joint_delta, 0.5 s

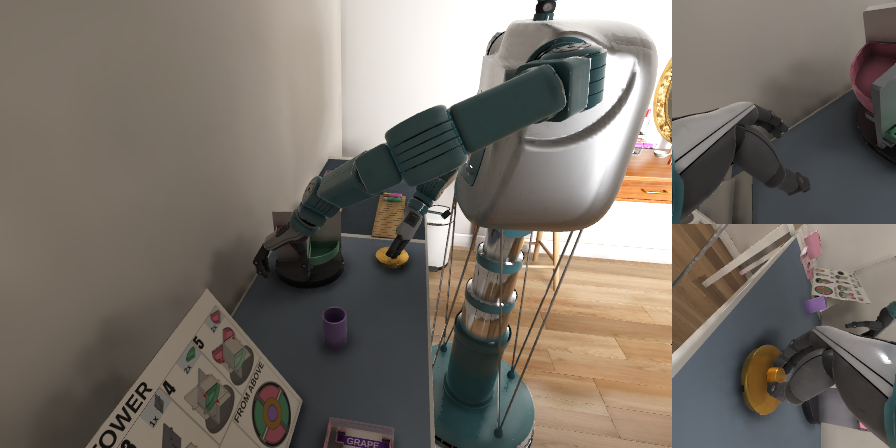R joints 6 21 -61 100 -3 -42 -14, 301 -5 833, 42 -11 -90, 26 97 1, 23, tips 15 27 124, 24 65 125, 7 65 125. L joints 80 43 -115 84 40 -42 84, 545 280 943, -3 -3 -100, -99 -16 4, 75, tips 15 -2 125, 24 -92 125, 7 -92 125. Torso joints 461. Base. Camera 294 948 1465, 16 -85 -49, -98 -18 -2

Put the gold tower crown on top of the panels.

R499499500496495501500484t501518495i499493498m500492497 L464687453650312645441499t500499500i500500500m500500500 B500500500
